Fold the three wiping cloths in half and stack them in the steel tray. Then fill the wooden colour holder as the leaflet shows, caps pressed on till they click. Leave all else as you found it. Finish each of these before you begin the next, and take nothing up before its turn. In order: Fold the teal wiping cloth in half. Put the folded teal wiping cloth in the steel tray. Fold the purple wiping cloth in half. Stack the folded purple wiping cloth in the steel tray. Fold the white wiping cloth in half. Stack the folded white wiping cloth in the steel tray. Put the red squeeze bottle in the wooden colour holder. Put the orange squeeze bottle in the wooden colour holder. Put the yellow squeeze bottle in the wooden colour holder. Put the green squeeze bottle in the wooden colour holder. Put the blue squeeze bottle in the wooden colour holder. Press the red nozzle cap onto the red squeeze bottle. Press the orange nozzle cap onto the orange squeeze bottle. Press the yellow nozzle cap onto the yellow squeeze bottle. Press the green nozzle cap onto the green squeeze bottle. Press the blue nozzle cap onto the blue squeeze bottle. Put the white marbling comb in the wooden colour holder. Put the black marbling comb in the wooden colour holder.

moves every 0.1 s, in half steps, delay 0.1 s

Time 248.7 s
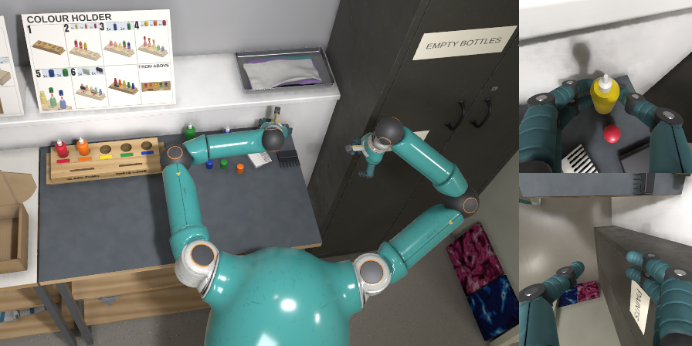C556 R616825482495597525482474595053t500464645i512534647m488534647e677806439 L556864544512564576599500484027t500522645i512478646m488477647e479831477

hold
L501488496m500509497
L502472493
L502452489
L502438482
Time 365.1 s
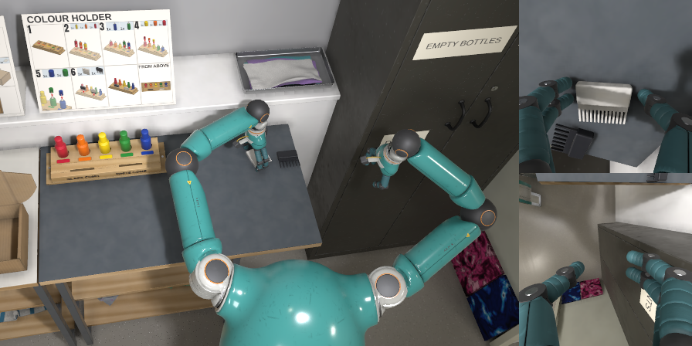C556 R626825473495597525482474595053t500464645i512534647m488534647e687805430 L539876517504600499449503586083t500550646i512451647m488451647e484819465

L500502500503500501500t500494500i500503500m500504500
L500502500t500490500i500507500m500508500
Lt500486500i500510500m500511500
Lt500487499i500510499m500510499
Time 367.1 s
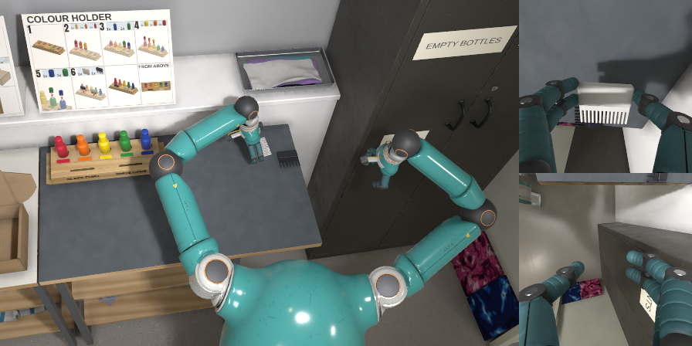C556 R626825473495597525482474595053t500464645i512534647m488534647e687805430 L537863516519597511470495595065t500541645i512459647m488459647e473816460

L488478496516526484500
L485478495518526485500
L483478493521524486500
L478480493521524486500
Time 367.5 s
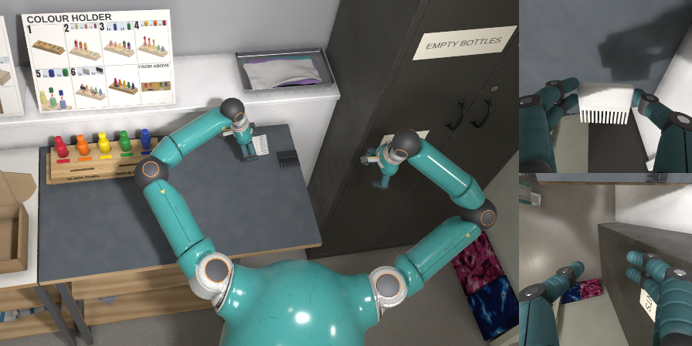C556 R626825473495597525482474595053t500464645i512534647m488534647e687805430 L534858516534592518488485598065t500541645i512459647m488459647e463818454

L476480493523524488500
L476480492524522490500e456498458
L473480490524522490500
L471482491525520491500
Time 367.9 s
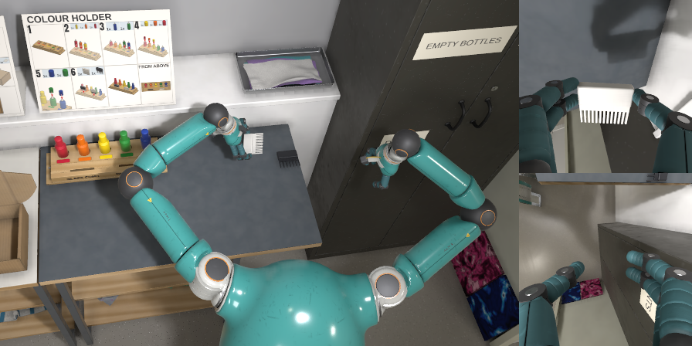C556 R626825473495597525482474595053t500464645i512534647m488534647e687805430 L530853514545585527504468595065t500541645i512459647m488459647e453818446

L467484490527518493500
L463482490530518494500
L460484489530516496500
L456484488532514500500
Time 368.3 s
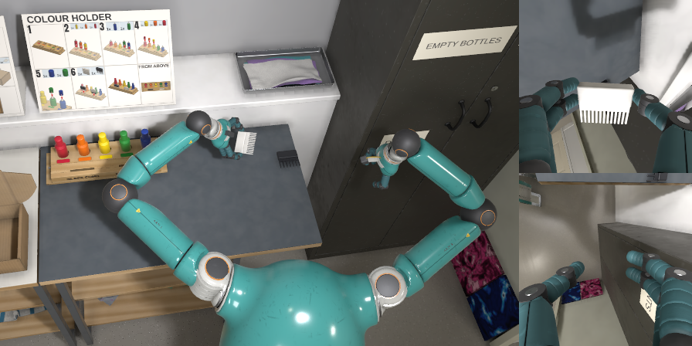C556 R626825473495597525482474595053t500464645i512534647m488534647e687805430 L523849512554576537515448584065t500541645i512459647m488459647e444819436

L453486487532512501500
L450486486532512501500
L449488486532510501500
L448490484533506503500
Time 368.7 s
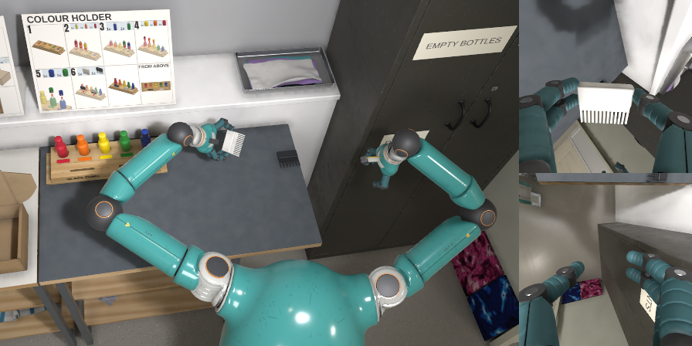C556 R626825473495597525482474595053t500464645i512534647m488534647e687805430 L513846509557566549524430567065t500541645i512459647m488459647e437819422

L445492483532504506500
L443492484532502508500
L442492484533502510500
L442492484532500512500
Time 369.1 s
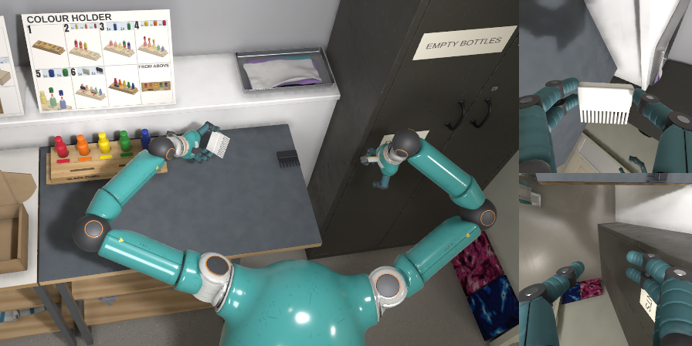C556 R626825473495597525482474595053t500464645i512534647m488534647e687805430 L501843506556555562530417547065t500541645i512459647m488459647e433815405

L441494483532496514500
L443496482531496515500e498496435
L443496484529494517500e498504441
L443496484529492517500
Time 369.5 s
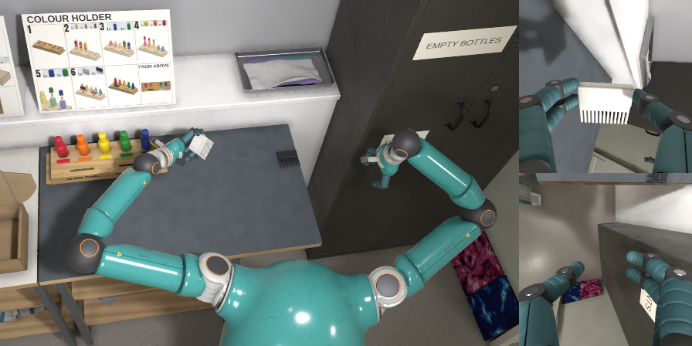C556 R626825473495597525482474595053t500464645i512534647m488534647e687805430 L488841502550544574538412526065t500541645i512459647m488459647e432812390

L445498483528492520500
L446500485526492520500
L447502487524490521500
L449502486522488522500
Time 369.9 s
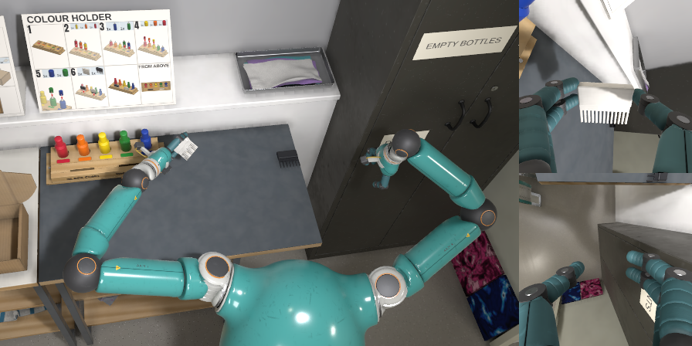C556 R626825473495597525482474595053t500464645i512534647m488534647e687805430 L476841499540533585550414510065t500541645i512459647m488459647e433813378

L450504486521486524500
L451506487519486525500
L454508491518488528500
L454508491516486528500
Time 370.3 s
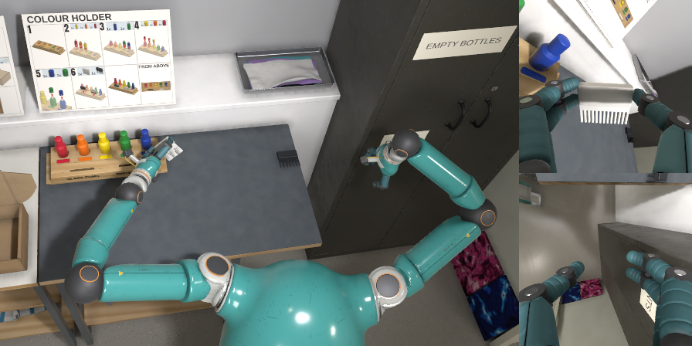C556 R626825473495597525482474595053t500464645i512534647m488534647e687805430 L465841496526525593565424502065t500541645i512459647m488459647e436808371

L455510492514486529500
L458512496512486530500
L461514497511486530500
L463516496509486531500
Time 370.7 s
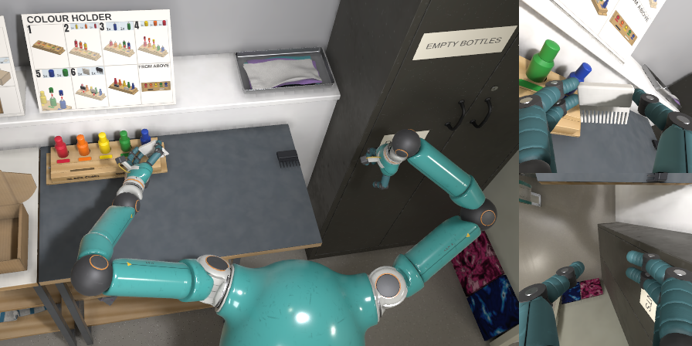C556 R626825473495597525482474595053t500464645i512534647m488534647e687805430 L455843494512518598580440501065t500541645i512459647m488459647e441797373

L465518497507486532500
L468518500504486530500
L468518500502486531500
L469520502501486534500
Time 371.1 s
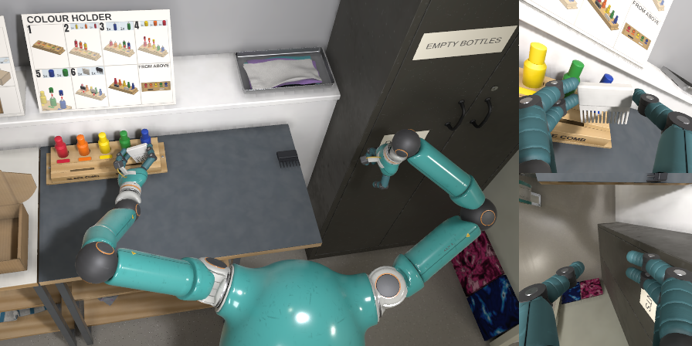C556 R626825473495597525482474595053t500464645i512534647m488534647e687805430 L448846494498514599592460507065t500541645i512459647m488459647e443793378

L473522503499488534500
L474522505497488533500
L476518504497490529500
L480516503498490524500
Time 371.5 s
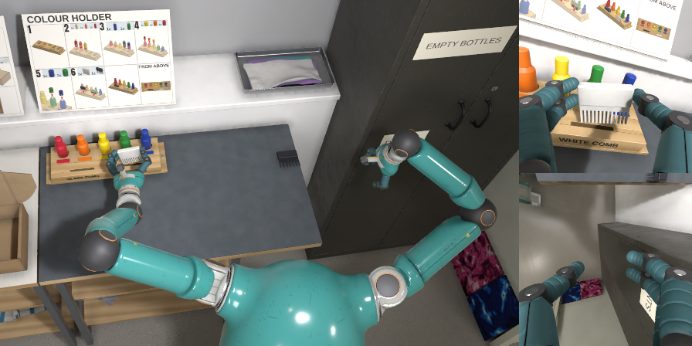C556 R626825473495597525482474595053t500464645i512534647m488534647e687805430 L441851495486512598598485516065t500541645i512459647m488459647e443792385

L486512503498492520500
L492508503498496513500
L496506501500498506500
hold
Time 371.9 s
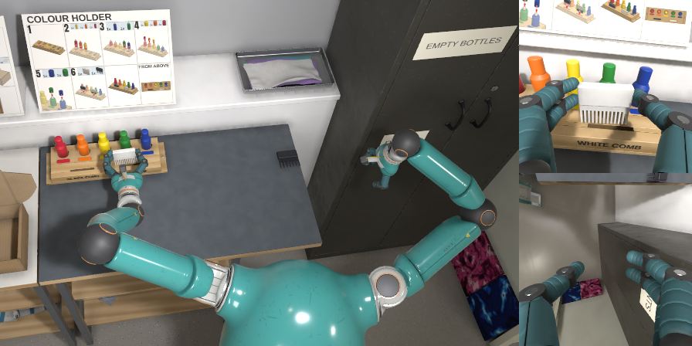C556 R626825473495597525482474595053t500464645i512534647m488534647e687805430 L438854496479511597598500521065t500541645i512459647m488459647e443793389

hold
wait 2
L502500499
L504500501500502500500
L507500502
